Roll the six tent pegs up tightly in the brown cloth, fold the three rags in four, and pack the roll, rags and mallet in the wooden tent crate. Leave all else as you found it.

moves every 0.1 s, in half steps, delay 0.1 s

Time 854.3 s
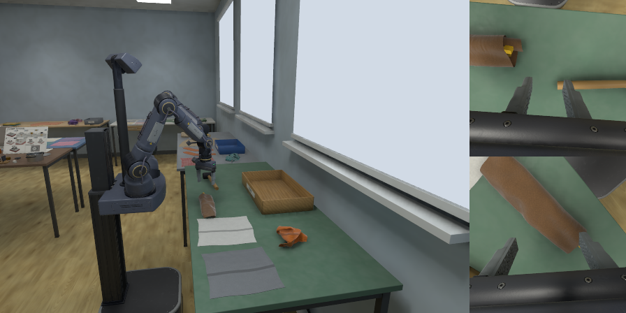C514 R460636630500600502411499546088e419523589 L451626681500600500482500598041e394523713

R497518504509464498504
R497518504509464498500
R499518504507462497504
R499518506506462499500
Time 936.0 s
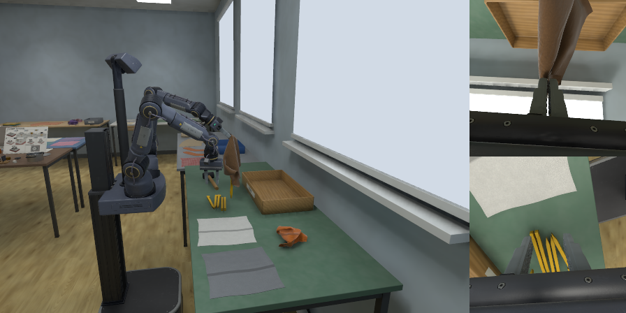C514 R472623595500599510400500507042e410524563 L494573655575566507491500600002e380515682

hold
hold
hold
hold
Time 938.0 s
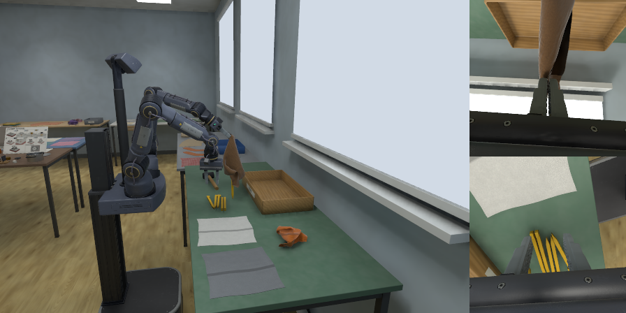C514 R472623595500599510400500507042e410524563 L494573655575566507491500600002e380515682

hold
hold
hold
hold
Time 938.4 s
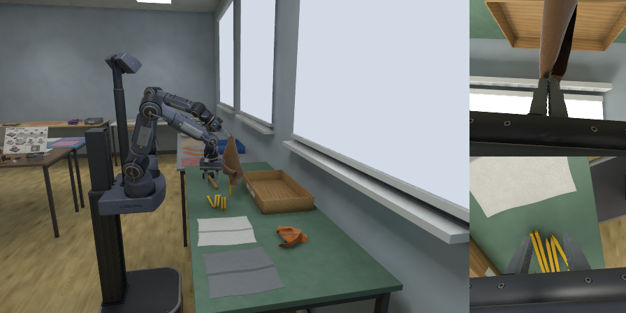C514 R472623595500599510400500507042e410524563 L494573655575566507491500600002e380515682

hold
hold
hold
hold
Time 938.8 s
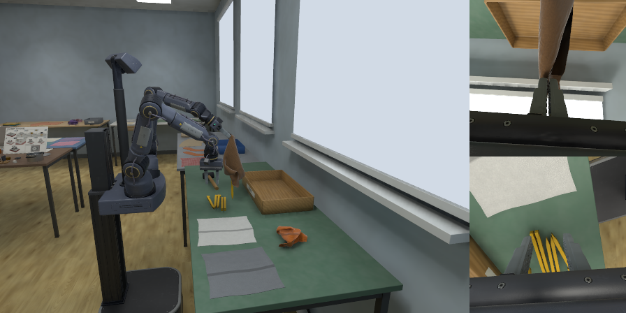C514 R472623595500599510400500507042e410524563 L494573655575566507491500600002e380515682

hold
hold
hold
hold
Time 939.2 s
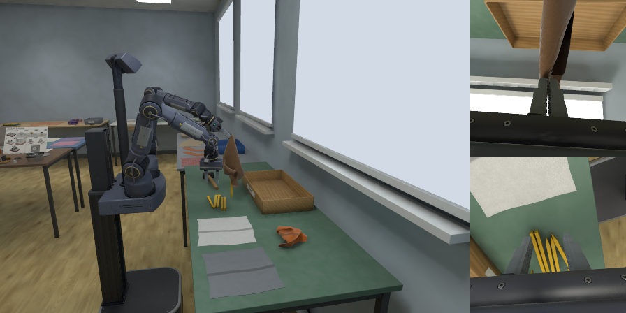C514 R472623595500599510400500507042e410524563 L494573655575566507491500600002e380515682

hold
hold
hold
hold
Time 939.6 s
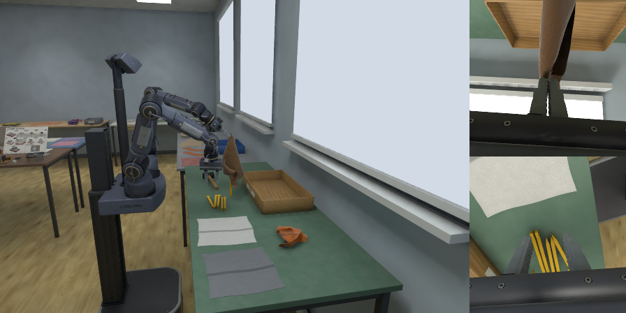C514 R472623595500599510400500507042e410524563 L494573655575566507491500600002e380515682

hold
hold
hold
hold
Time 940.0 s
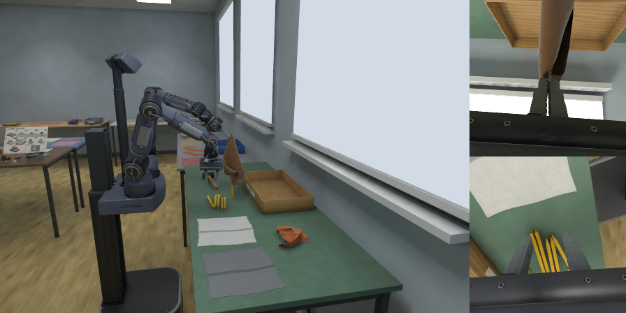C514 R472623595500599510400500507042e410524563 L494573655575566507491500600002e380515682

R506508511514500499503
R516516523529500497504
R520518526537500497500
R520516526537500497506
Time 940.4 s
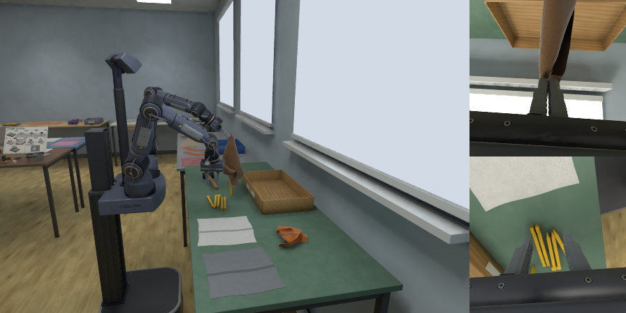C514 R474625598501598520400500507042e412525561 L494573655575566507491500600002e380515682

R520518526537500497500
R520516526537498499500
R520516524537498499500
R520516526537500497503
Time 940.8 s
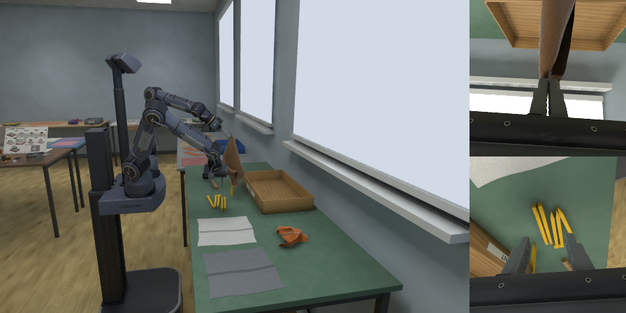C514 R478629603502589546400500506048e417531555 L494573655575566507491500600002e380515682

R520516526537500497500
R520516524537500497500
R520518522537500499500
R520520522537500499505
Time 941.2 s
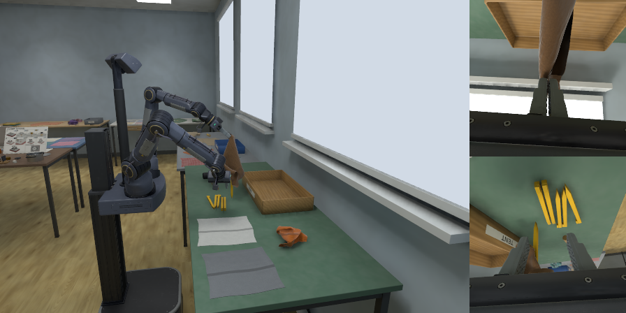C514 R483633608504573568400500505051e424541546 L494573655575566507491500600002e380515682

R518518522537500497500
R518518522537502497500
R518518522535502498500
R518518522537500499504
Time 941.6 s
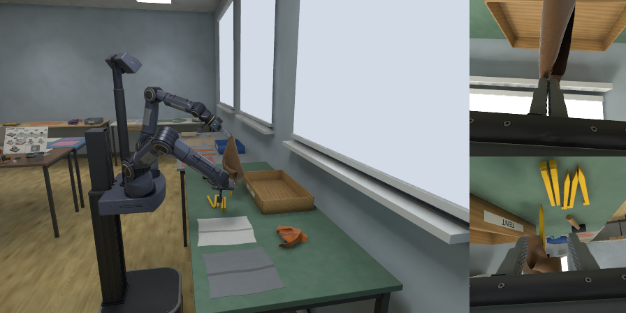C514 R488637612505552585400500506056e430557537 L494573655575566507491500600002e380515682

R519518520537500497500
R519518518535500498500
R510510512521500498500
hold
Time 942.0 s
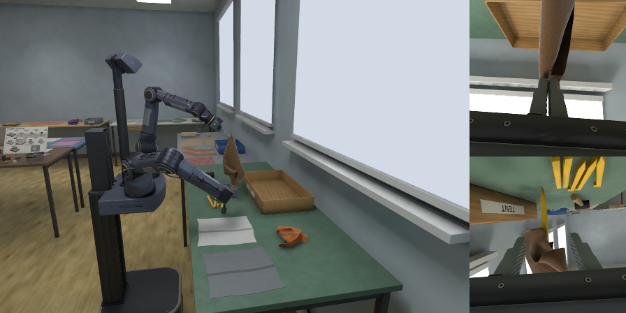C514 R493642616505527596400500505060e435577531 L494573655575566507491500600002e380515682

R498496502500502500500 L495498503
hold
R498500500500500500500
R498500502
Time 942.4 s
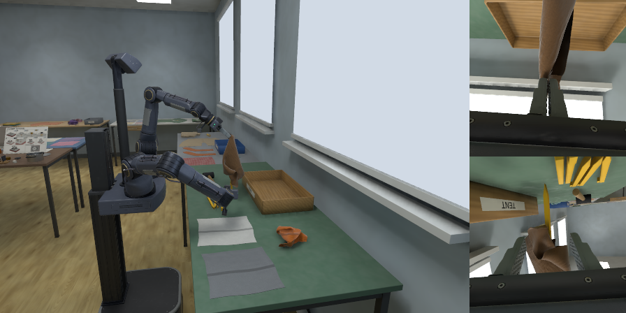C514 R493642617506524597400500506060e435579530 L494573655575566507491500600002e380515682

hold
hold
hold
hold
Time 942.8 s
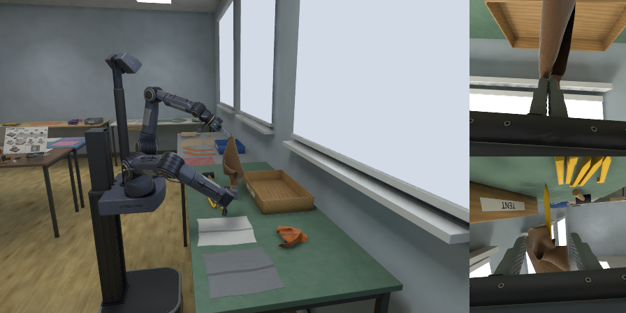C514 R493642617506524597400500506060e435580530 L494573655575566507491500600002e380515682

hold
hold
hold
hold
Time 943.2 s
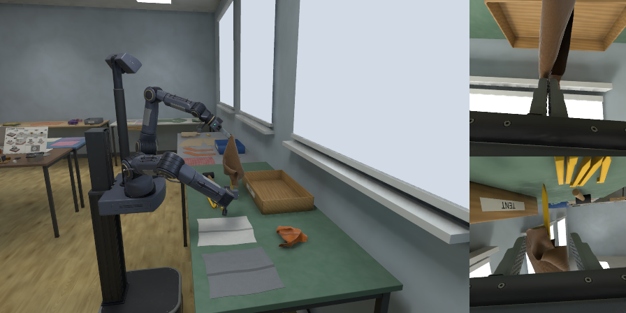C514 R493642617506524597400500506060e435580530 L494573655575566507491500600002e380515682

hold
hold
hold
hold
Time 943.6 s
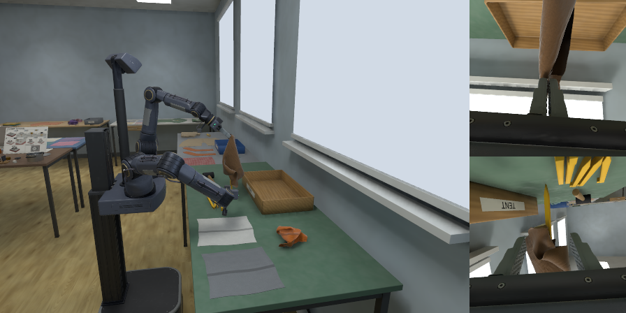C514 R493642617506524597400500506060e435580530 L494573655575566507491500600002e380515682

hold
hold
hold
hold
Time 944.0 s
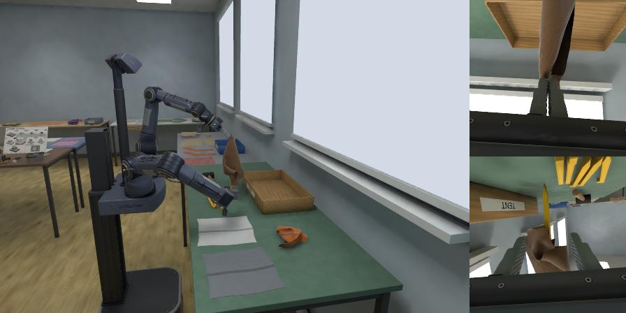C514 R493642617506524597400500506060e435580530 L494573655575566507491500600002e380515682

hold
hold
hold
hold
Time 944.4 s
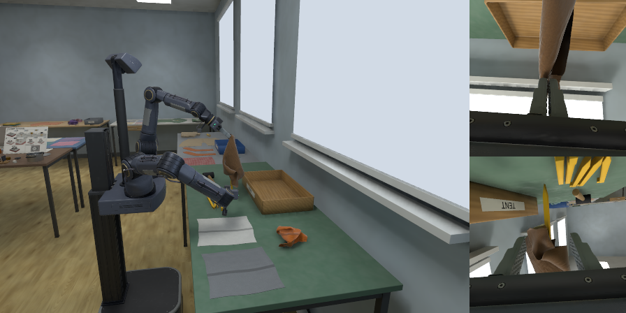C514 R493642617506524597400500506060e435580530 L494573655575566507491500600002e380515682

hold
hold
R498494502494498501500 L497500516
R498492502490498500500 L497502530498500502500
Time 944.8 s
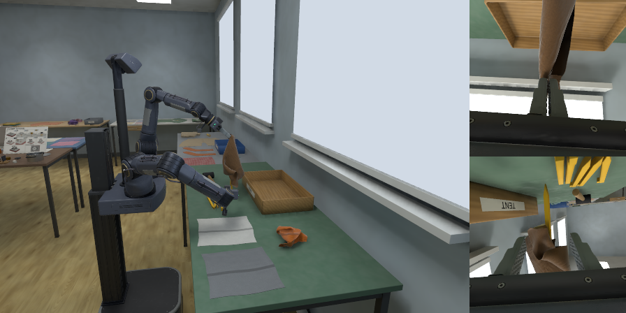C514 R493642617505524597400500506060e435580530 L494573655575566507491500600002e380515682

R497490504488498500500 L497504538
R497492504488496500500 L497504536500500502500
R498490502488496500500 L496504534500498502500
R498492500488498500500 L496504534500498502500
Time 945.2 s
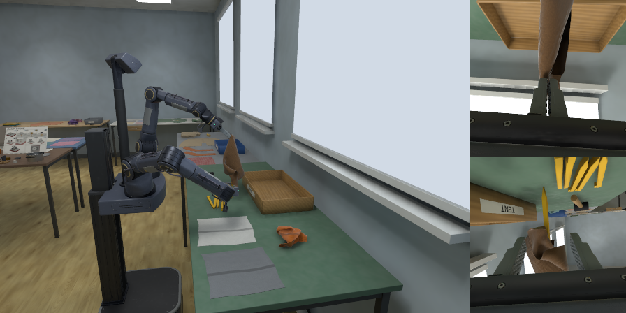C514 R493641617503533594400500503060e436574533 L494574662574567507491500600002e380515686

R498490502488498500500 L497504536500500502500
R498490502488496500500 L497504536499500504500
R498492502487496502500 L498504534
R500492502486498501500 L496504534500500502500
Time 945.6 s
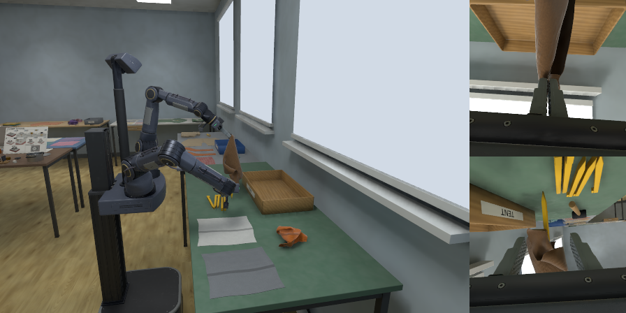C514 R493639617501541591400500501060e436568536 L494576669572569507490501600002e380515690

R499492506484496499500 L495512540499498504500
R498492510482494499500 L494518546499498504500
R502494513482494499500 L495522550499498504500
R502494513482496499500 L493522552499496506500
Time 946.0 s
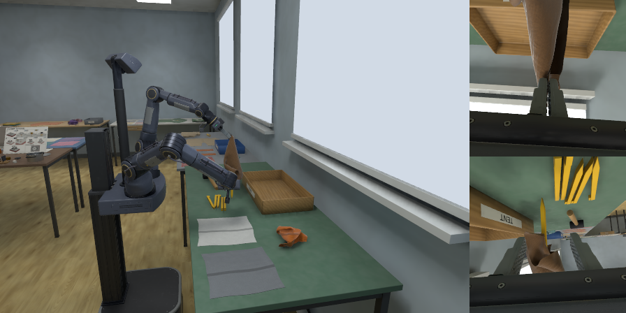C514 R493638618498552585400500498060e437562540 L493579678570571507489501599002e380515694

R500494512480496498500 L493522550499496506500
R500494512480494498500 L493522548499498506500
R500494510482494499500 L493524550501498504500
R500494510482494499500 L493524550499496504500
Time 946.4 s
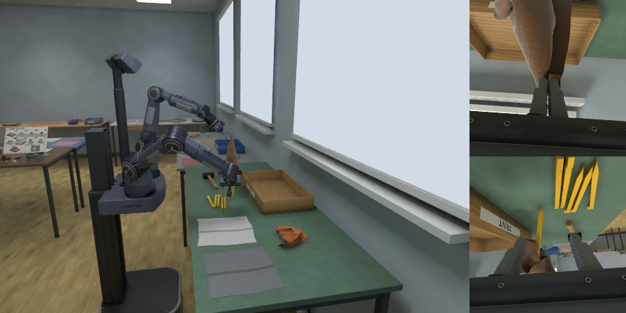C514 R494637620496563577400500494060e438556547 L493584688567574508487501599002e380515698

R500492510480494498500 L493524550499496506500
R502492513480496498500 L493522548499498506500
R501496518482496499500 L493530548499498506500
R501498527482494499500 L493538548499498506500
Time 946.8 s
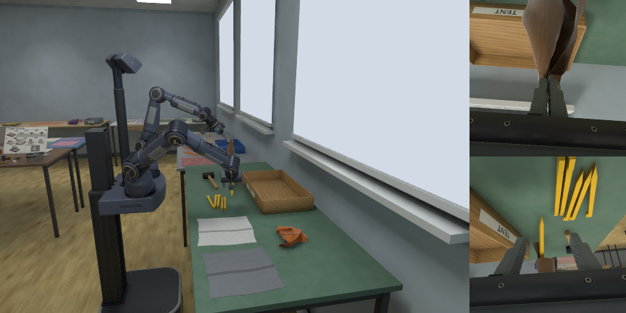C514 R495636623494574568400500491060e439550554 L492589698564577509485501599002e381516701

R500498531480494496500 L493542548499496508500
R500498531480494496500 L493542548499496508500
R501498529482494497500 L493540548499498508500
R503500529482496497500 L493540548499498508500
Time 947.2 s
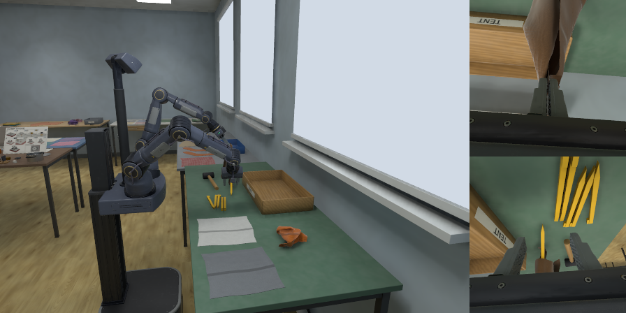C514 R495636629492582556401500486060e440547563 L491599708559580510483501598002e385518704

R501498529480496496500 L493542548499498508500
R500498531480494496500 L494542546499498508500
R501498529482494497500 L493540548499496508500
R501500529482496497500 L494540546499496508500
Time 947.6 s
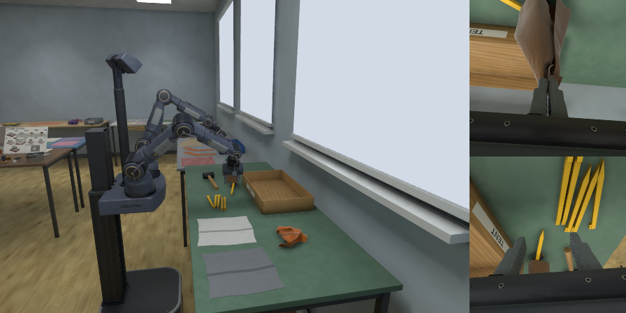C514 R496636635492589544402500482060e442545572 L490608719554584510481501598002e389520708

R500500535482498497500 L494544542499498508500
R497502540482498497500 L495544540499500506500
R496502544484500497500 L495546538499500508500
R496504542484500497500 L493546537499500508500
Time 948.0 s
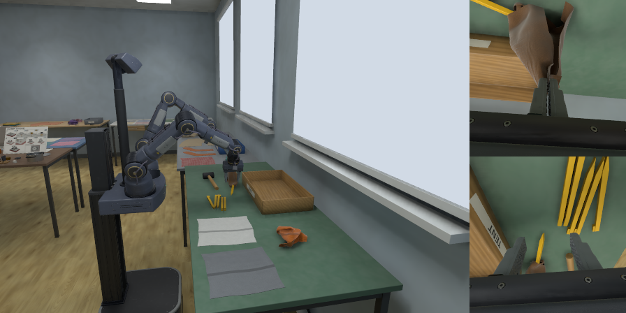C514 R496636643494594532402500480060e443544583 L490618728549587510480501598002e395523712

R497504540484500497500 L494546535499500508500
R496504542484500497500 L495546538499500508500
R496502542485500495500 L495546538499500508500
R496504542485500495500 L495546536499500508500
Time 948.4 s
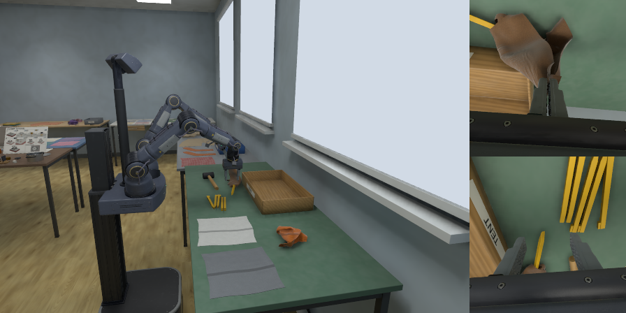C514 R496637652495598521402499481060e444544595 L489628736543590508480501598002e400528717

R497504540484500497500 L495544536499500508500
R497502538484500497500 L496542534499500506500
R498500524 L496526520
hold
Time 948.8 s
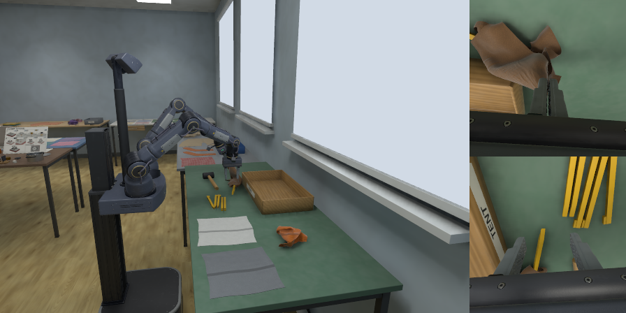C514 R496638661498599510402500481060e444546606 L488638744539592507480501598002e406534723

hold
hold
hold
hold
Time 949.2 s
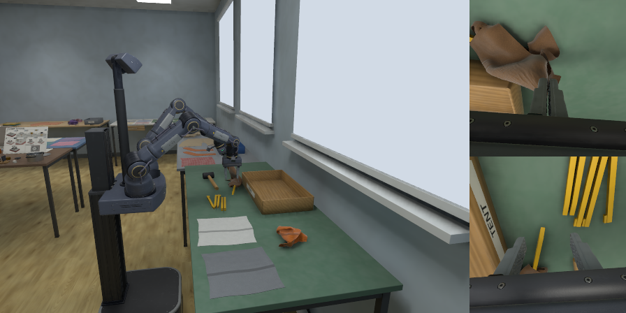C514 R496638661498599510402500481060e443547608 L488638744539592507480501598002e406535723

hold
R499500496 L499496496
hold
hold
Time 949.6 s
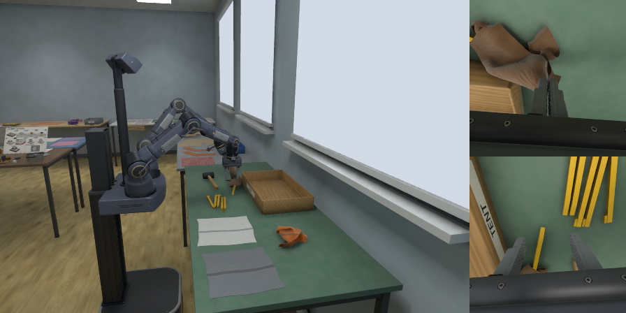C514 R496639661498599510402500481060e443547608 L488638744539592507480501598002e406535723

hold
R499510514498504500496
R501522529496508499493
R502528535496510499500
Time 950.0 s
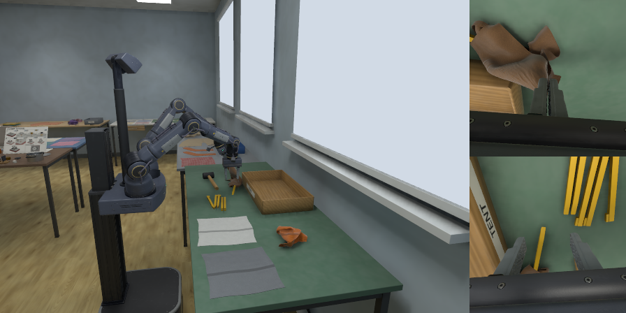C514 R496640663498600509402500483058e444547609 L488638743539592507480501598002e406534723

R504528535496510499496
R502528533496510499500
R502528535496510499496
R502528535498510500500
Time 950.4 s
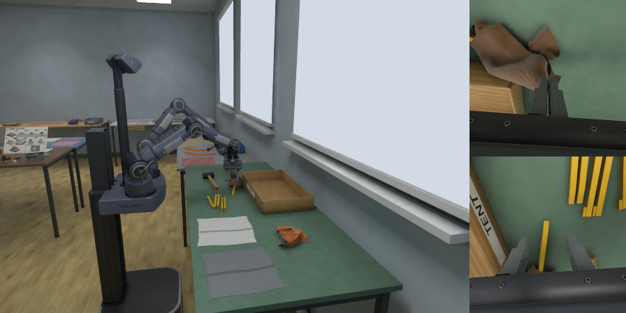C514 R497646671499600506401499490045e445554618 L488638744539592507480501598002e406534723

R502528535498510500496
R502528535496510499500
R502528533496510499497
R502528535498510500500
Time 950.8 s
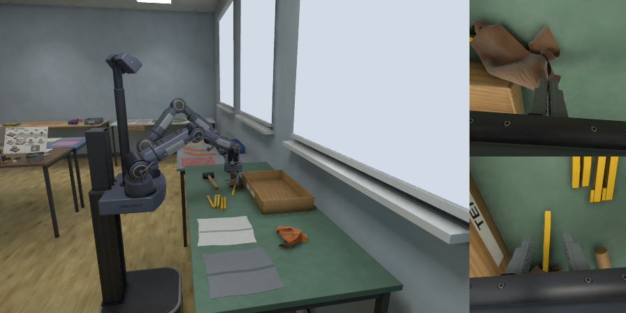C514 R498653679499600503400499498038e446562626 L488638744539592507480501598002e406534723

R502528535498510498496
R502528533496510497500
R500528533496510499500
R500532524498508500500
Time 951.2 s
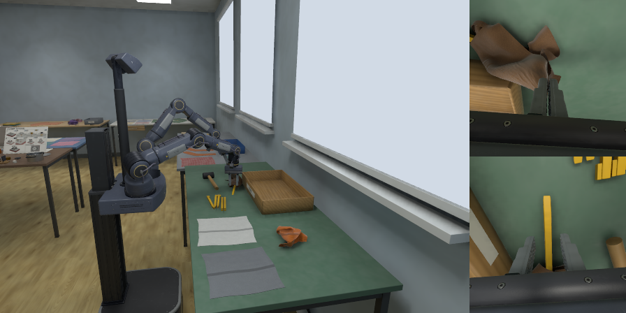C514 R499659686500600501400500505034e446571634 L488638744539592507480501598002e406534723

R501536516
R501540508500502500500
R500540500500502500497
R498526498
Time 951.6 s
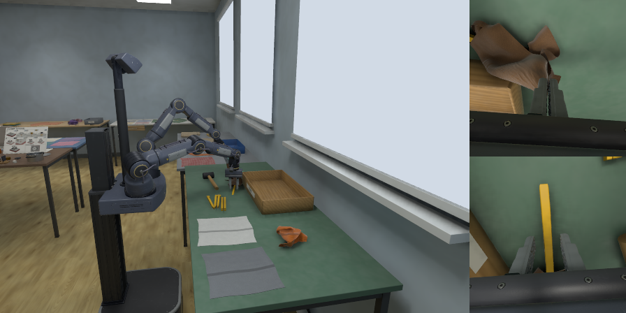C514 R499667690500600500400500508034e446581638 L488638744539592507480501598002e406534723

L498498498
R496498497
hold
R498498498
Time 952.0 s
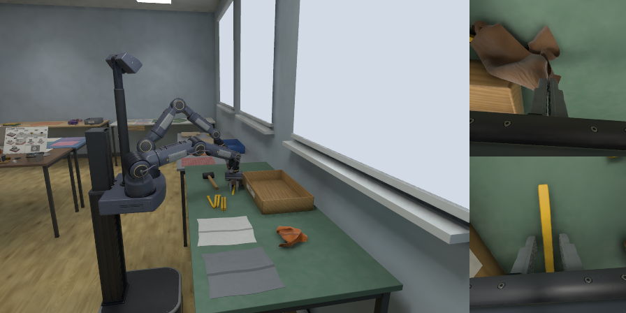C514 R499670690500600500400500509031e446584639 L488638744539592507480501598002e406534723

hold
hold
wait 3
R497496495
hold
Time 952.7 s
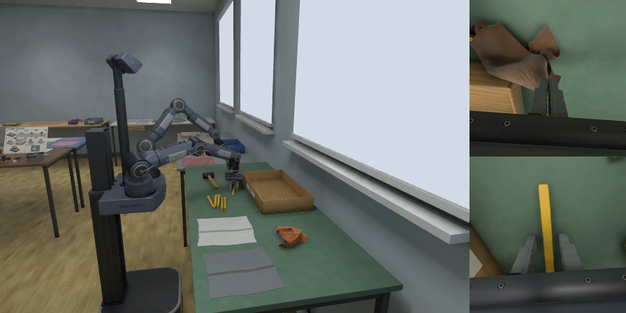C514 R499670690500600500400500509031e446584639 L488638744539592507480501598002e406535723

hold
hold
R498500498500500500469
hold
hold
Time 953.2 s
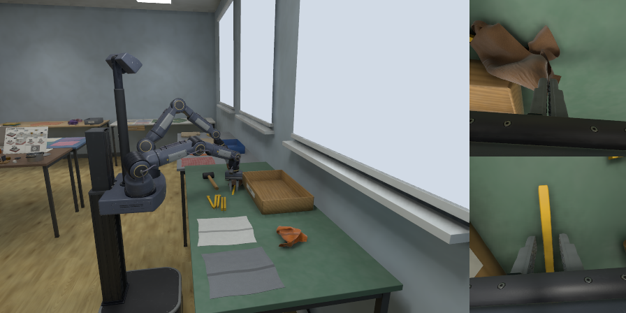C514 R499670690500600500400500509031e446583639 L488638744539592507480501598002e406535723

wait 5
L498498498500500500497
hold
hold
hold
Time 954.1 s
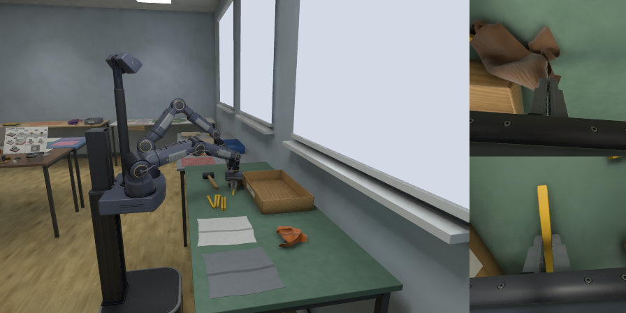C514 R499670690500600500400500509011e446583639 L489638744539592507480501598002e406535723

hold
hold
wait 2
R497496495
R498492491
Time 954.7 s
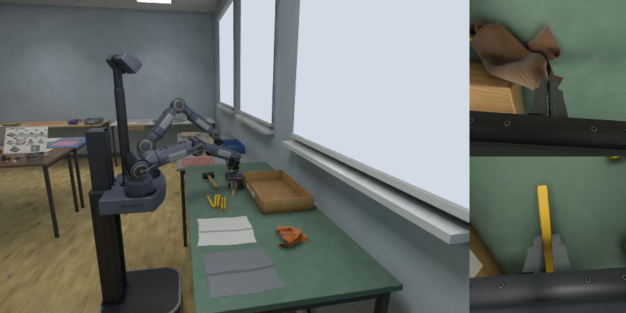C514 R499670690500600500400500509011e446583639 L489638744539592507480501598002e406535723

R498490489
R498490489
R496490489
R498488489
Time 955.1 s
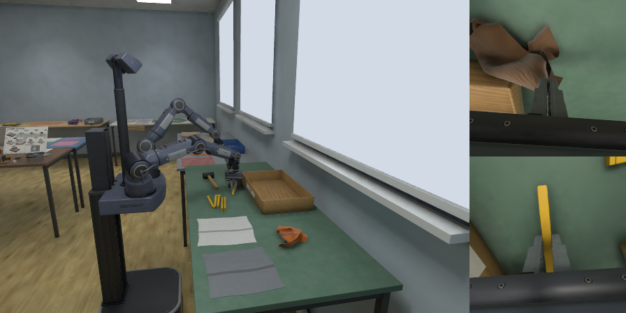C514 R499668688500600500400500509011e446581638 L489638744539592507480501598002e406535723

R498490489
R498490489
R496490487
R496490487
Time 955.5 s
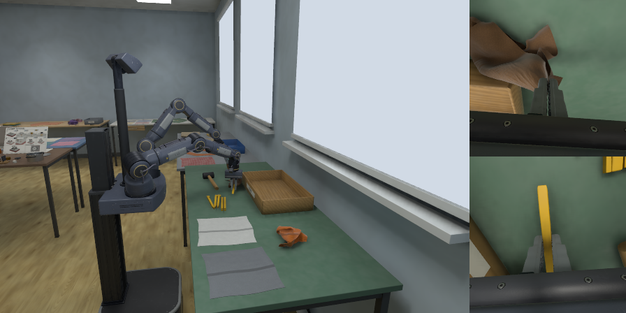C514 R499667686500600500400500509011e446578636 L489638744539592507480501598002e406535723

R498490489
R498490489
R498490489
R498492487
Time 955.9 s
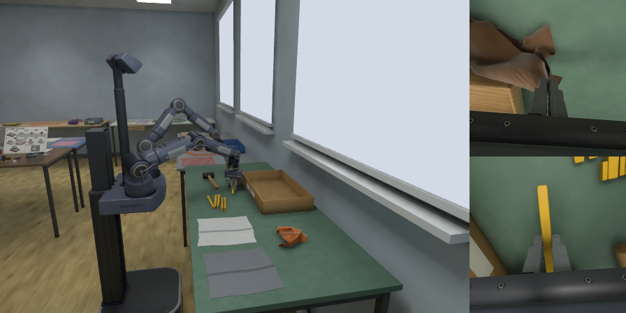C514 R499665684500600500400500509011e446575635 L489638744539592507480501598002e406535723

R496494487
R497496485
R497496485
R499496486
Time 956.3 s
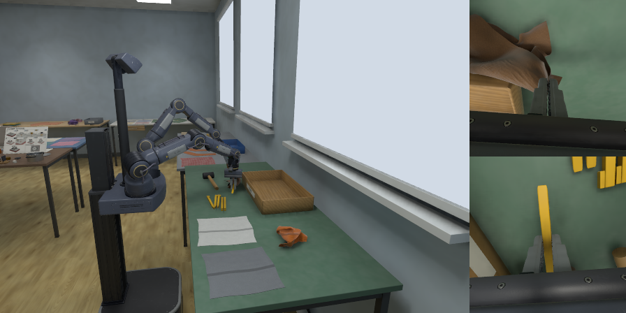C514 R498664682500600500400500509011e447572633 L488638744539592507480501598002e406535723

R499496486
R499496486
R496496487
R496496487
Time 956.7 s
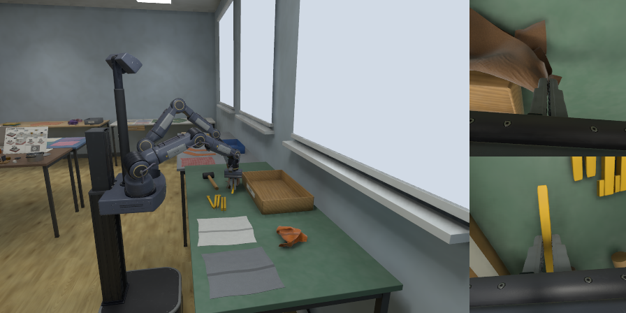C514 R498664679500600500400500509011e447570631 L489638744539592507480501598002e406535723

R497496485
R499496486
R499496486
R496496487
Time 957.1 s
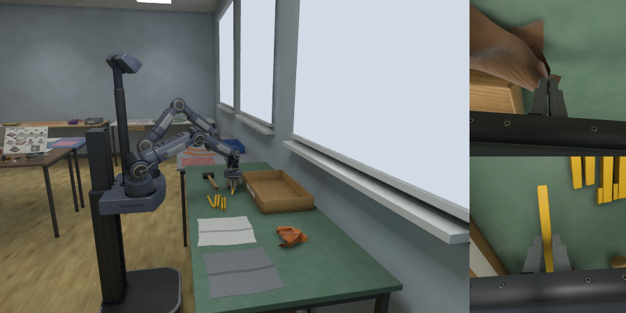C514 R498663677500600500400500509011e447568630 L489638744539592507480501598002e406535723

R496496487
R499496486
R499496486
R499496486
